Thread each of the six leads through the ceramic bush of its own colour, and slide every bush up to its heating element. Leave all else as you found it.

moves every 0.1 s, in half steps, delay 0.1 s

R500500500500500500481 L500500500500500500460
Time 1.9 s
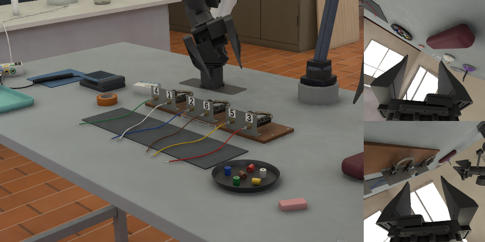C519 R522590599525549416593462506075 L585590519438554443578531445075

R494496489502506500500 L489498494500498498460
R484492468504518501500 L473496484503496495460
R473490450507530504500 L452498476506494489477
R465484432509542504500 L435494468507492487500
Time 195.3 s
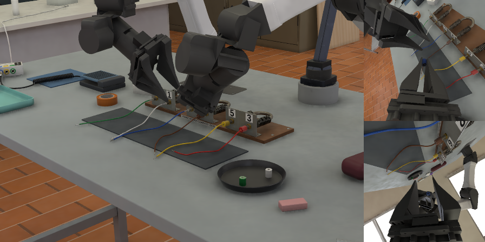C519 R491594563566559454573463558054 L498582551449555566577563508011

R460520488538540514500
R460522488540542512500
R462522488542544513500
R468526496547544510500
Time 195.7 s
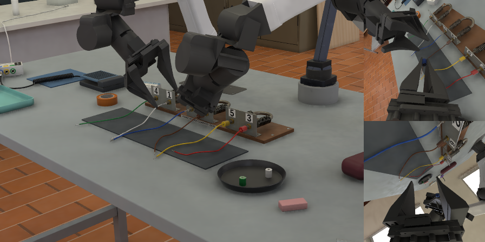C519 R487596563557569455582458539056 L498582551449555566577563508011

R476530507552542506500
R478528510552542506500
R477526514554544505500
R476524516556546505500
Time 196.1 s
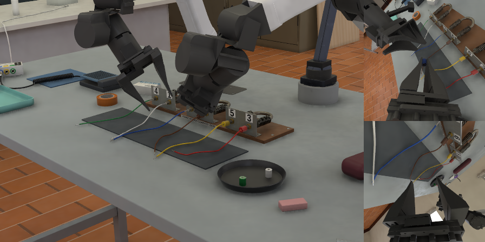C519 R484599563547579460588455515056 L498582551449555566577563508011

R478524516556548507500
R478526516553548509500
R478524516549550510500
R474510507536554515500
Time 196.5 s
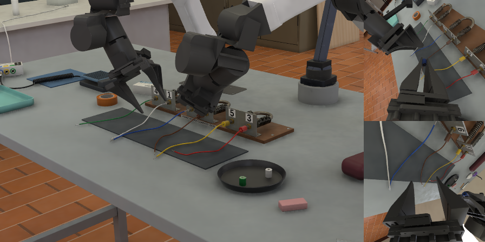C519 R480601564537587469590457488056 L498582551449555566577563508011

R470498498522556521500
R467496493518558524500
R465498491513558525500
R465498493513558525500
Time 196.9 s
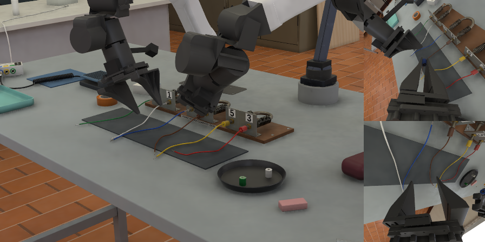C519 R477602564525593474586466462056 L498582551449555566577563508011

R466500495513558525500
R466512495516558524500
R469528494520558522500
R472526498522558523500
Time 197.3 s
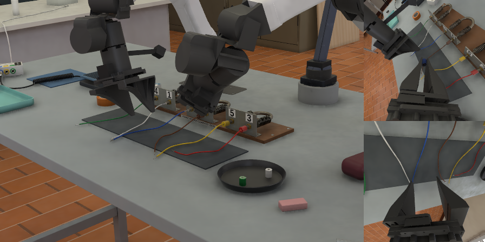C519 R473604565511597478576477439056 L498582551449555566577563508011

R473524503524558521500
R472524507527558520500
R471524511527556520500
R473522511527552518500
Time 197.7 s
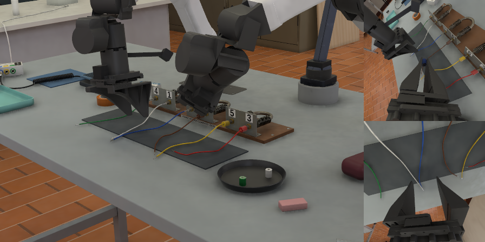C519 R470606565499599486560489421056 L498581551449555566577563508011

R479518512524544515500
R486514509518534512500
hold
hold
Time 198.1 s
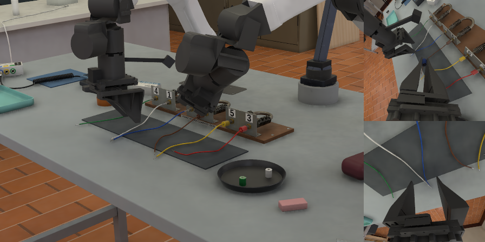C519 R467608566491599494545499411056 L498581551449555566577563508011

hold
R500508502508504502500
hold
hold
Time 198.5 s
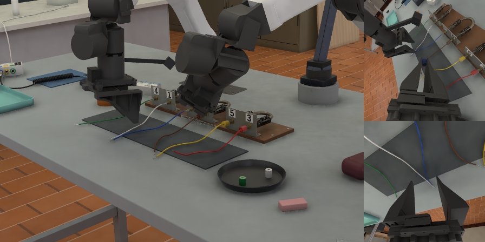C519 R466608566489599496541501409056 L498581551449555566577563508011

hold
hold
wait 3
R504528499504504501461
R507546497504508501500
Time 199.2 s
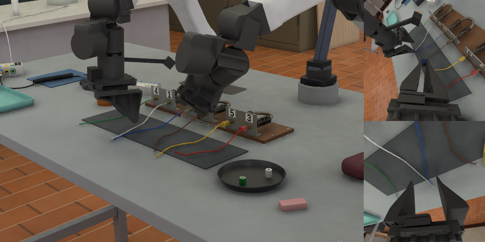C519 R466608566489599496541501409054 L498581551449555566577563508011

R509556498502510502500
R511564498502510502500
R505556495502508502500
R500544488
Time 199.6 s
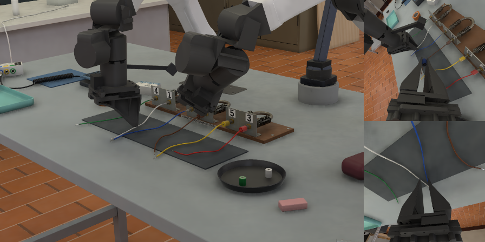C519 R468613567490599498538502407017 L498581551449555566577563508011

R496538487
R498542491
R500544498
R502542500
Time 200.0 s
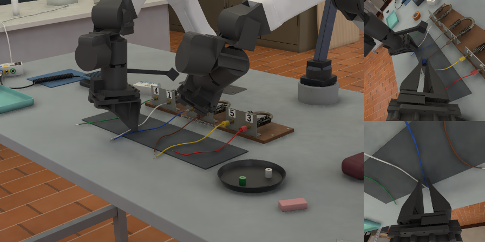C519 R467615566489599495537500407017 L498581551449555566577563508011

hold
R502532500
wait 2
R502530500504502501483
hold
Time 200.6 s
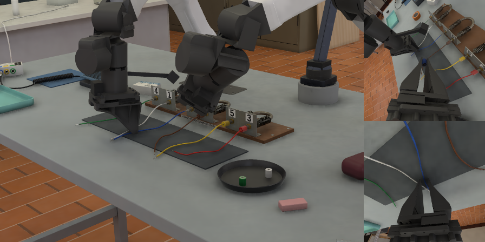C519 R467615566488599496537500407013 L498581551449555566577563508011

hold
hold
hold
hold
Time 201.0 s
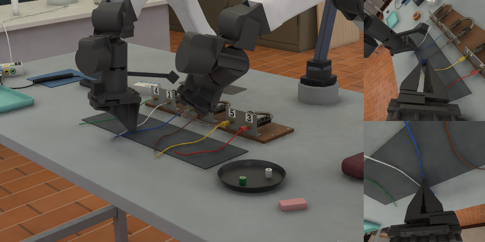C519 R467615566488599496537500407000 L498581551449555566577563508011

hold
R513498509499490496500 L504470503
R519466518496478489500 L505472497500500510500
R525446517489464485500 L507472493500500512500
